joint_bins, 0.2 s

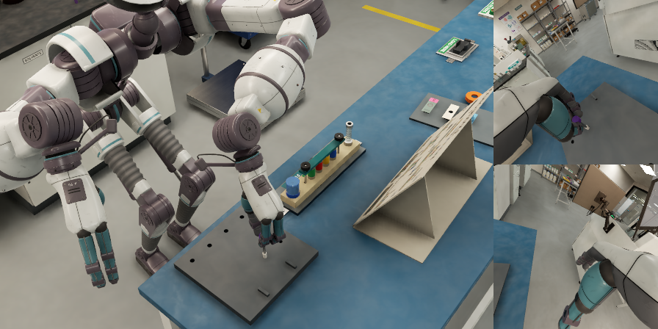R joints 125 74 -54 100 -114 101 -134, 703 -564 296, 0 1 -100, 86 -50 -1, 119, tips 21 -14 152, 30 130 154, 6 130 155. L joints 142 7 -102 86 72 -67 74, 802 -233 99, -1 -1 -100, -98 21 1, 9, tips 22 -41 153, 34 -71 155, 9 -70 154. Torso joints 292. Base. Camera 1399 -837 1116, -53 51 -68, 74 67 -7

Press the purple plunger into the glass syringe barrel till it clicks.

128 128 128 128 128 128 128 255 128 128 128 128 128 128 128 128 128 132 130 132 128 133 125 124 0 128 127 128 127 130 128 128 129 128 128 128 128 128
